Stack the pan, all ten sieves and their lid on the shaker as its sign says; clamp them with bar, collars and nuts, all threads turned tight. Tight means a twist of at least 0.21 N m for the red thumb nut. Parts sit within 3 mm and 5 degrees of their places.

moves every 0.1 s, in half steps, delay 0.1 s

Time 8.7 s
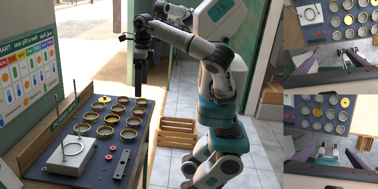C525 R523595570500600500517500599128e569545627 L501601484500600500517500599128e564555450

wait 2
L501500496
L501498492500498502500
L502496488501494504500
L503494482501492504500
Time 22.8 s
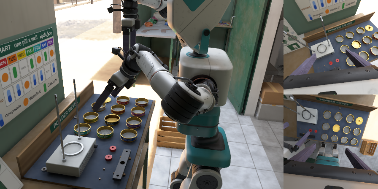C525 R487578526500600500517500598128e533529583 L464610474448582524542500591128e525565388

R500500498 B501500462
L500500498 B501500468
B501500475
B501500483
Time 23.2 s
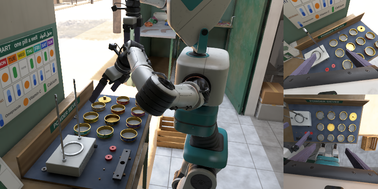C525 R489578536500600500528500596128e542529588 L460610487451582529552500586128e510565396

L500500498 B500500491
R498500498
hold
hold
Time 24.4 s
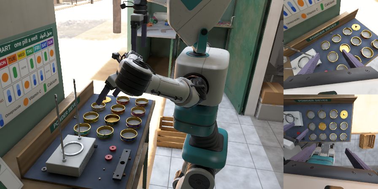C525 R497578558500600500532500595128e554530607 L461625507453582533558501581098e494558413

R536500601e549526561 L511578577502506500500
R534500601e547528557 L511576577502506500500
R534500599e548528553 L509576577500506500500
R536500599e547530548 L506580570500504500500
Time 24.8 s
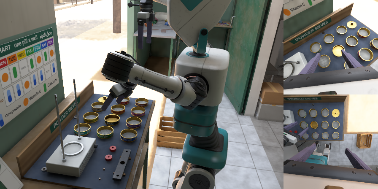C525 R505578583500600499532501595128e565536621 L464644525455582535562500579092e481559434

R536500601e545534544 L504584560502504500500
R534500601e542534540 L500576538
R534498599e543530532 L497560520
R536498599e550516518 L497534506
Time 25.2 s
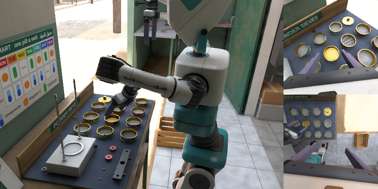C525 R512578603500600499532501595128e576543632 L465659538456582537564500577092e474569451

R536500599e554504507
R534500597e549498500
R531500590e539496498
R524498573e527496496
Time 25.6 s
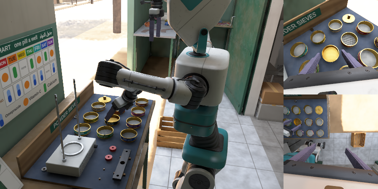C525 R520579627500600499532501595128e587546635 L465666539456582537564500577092e473573453

R515498553e517496497
R508498528e507496497
hold
hold
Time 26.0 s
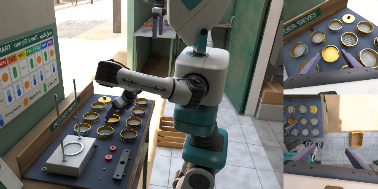C525 R524578639500600499532501595128e591545634 L465665539456582537564500577092e472572453

hold
hold
hold
L491516507500500500508
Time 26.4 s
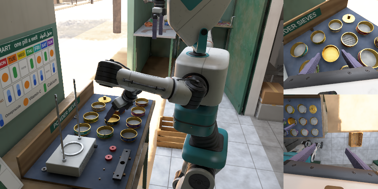C525 R524578639500600500532500595128e591545634 L465666539456582537564500577092e472572453

L484530511
L482536513
L484530511
L493518507
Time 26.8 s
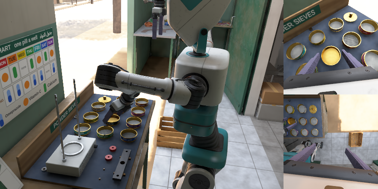C525 R524578639500600500532500595128e591545634 L462671541456582537564500577095e471576455

L498506502
hold
hold
hold
hold
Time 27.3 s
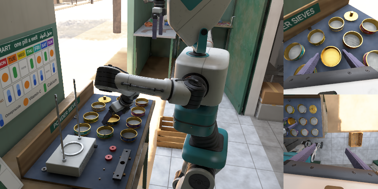C525 R524578639500600500532500595128e591545634 L461673542456582537564500577100e471578456

L500500500500500500460
L500500500500500500460
L500500500498500500460
hold
L500500500500500500460
L500500500500500500490
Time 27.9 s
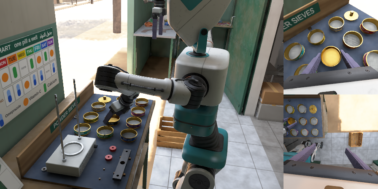C525 R524578639500600500532500595128e591545634 L461673542456582536564500577082e471578456

L500484500500500500490
L500458500500500500490e507464493
L496436487e514448478
L494426464500498500500e519444448
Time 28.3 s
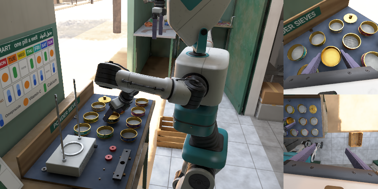C525 R524578639500600500532500595128e591545634 L461667541456582536564500577082e472575455

L488438439500496500500e521460422
L482464416500494500500e524478407
L480486403500494500500e526506391
L478492399500494500500e534528382
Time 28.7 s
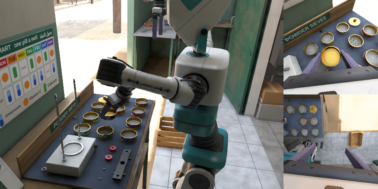C525 R524578639500600500532500595128e591545634 L458656526455582535561500579082e476566440

L478494399500494500500e543548375
L478494399500494500500e556552382
L477494397498490500500e565550393
L479494397498488500500
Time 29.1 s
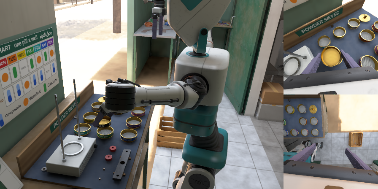C525 R524578639500600500532500595128e591545634 L453655504454582534558499581082e486575413

L479496397500484500500e579546416
L481498397500478500500
R500500500 L480498403498474500500
L482498414498472502500
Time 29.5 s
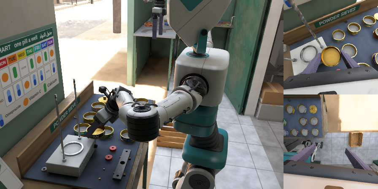C525 R524578639500600500532500595128e591546634 L449654482450582527547499589082e503585394

L480500426500472502500
L476500437500476500500
L468500450500478500500
L460502463500480500500
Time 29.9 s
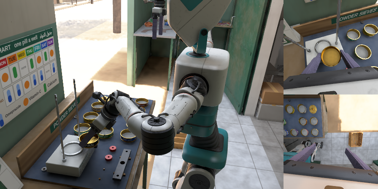C525 R524578639500600500532500595128e591546634 L444654467445582517529500596082e513590388

L451502478498486500500
L447502491498490500500
L447502501500492500500
L452500506
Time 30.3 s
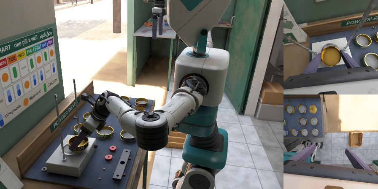C525 R524578639500600500532500595128e591546634 L433655462444582511519500598082e509589390

L466500507500498502500
L485500504500498502500
Le498492502
hold
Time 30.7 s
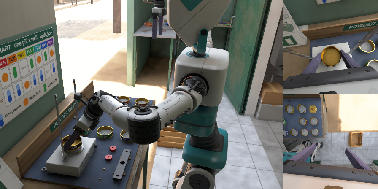C525 R524578639500600500532500595128e591546634 L427655463443582509517500599082e504587394

hold
hold
L500506498
L500512498
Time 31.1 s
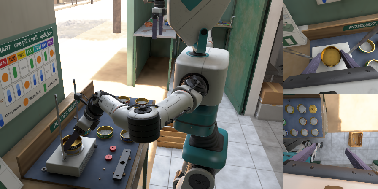C525 R524578639500600500532500595128e591545634 L428655463443582510517500599082e504586394

L500514498
L500512500
L500512500
L500512500
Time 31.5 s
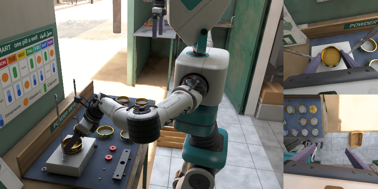C525 R524578639500600500532500595128e591545634 L428658463443582509517500599082e504587394

hold
L502502500
hold
hold
L500502498500500498510
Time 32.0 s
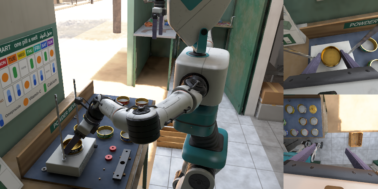C525 R524578639500600500532500595128e591545634 L428659463443582510517500599082e504587394

hold
hold
hold
L500502500
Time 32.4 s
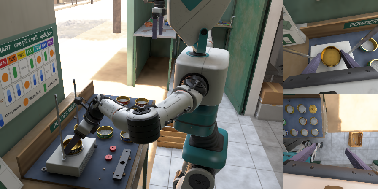C525 R524578639500600500532500595128e591545634 L428659463444582510517500599091e504587394

hold
L502496500
L512480498
L525464496
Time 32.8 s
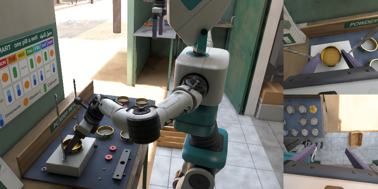C525 R524578639500600500532500595128e591545634 L428659463444582510517500599092e504587394

L537462494500502500500
L546470493500504500500
L551482496500506500500
L554492505500510500500
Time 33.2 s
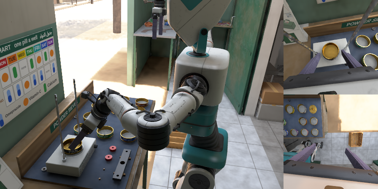C525 R524578639500600500532500595128e591545634 L437652462444582511519500598092e510588390

L545496524500516500500
L533498542500520500500
L523500559500524500500
L519500568500524500500
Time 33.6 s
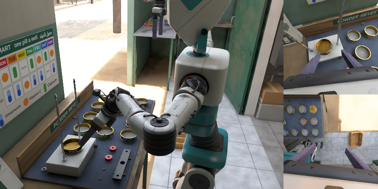C525 R524578639500600500532500595128e591545634 L445651466445582517529500596092e515590388

L519500580500526498500e450472530
L523502591500528498500e441468539
L528502598500524500500e430464553
L536504601500520500500e427464563
